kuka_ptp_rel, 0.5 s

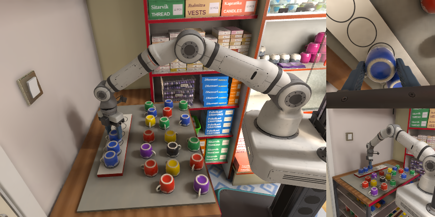R joints -7 60 63 0 57 115, 750 84 884, 0 0 -100, -95 31 0, 55. Torso joints 539. Base. Camera 366 706 1441, 20 -83 -53, -98 -21 -4

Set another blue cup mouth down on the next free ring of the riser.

PTP_REL {A1 0.01, A2 1.33, A3 -0.38, A4 -0.01, A5 -0.85, A6 0.00}
GRIP(69.9)
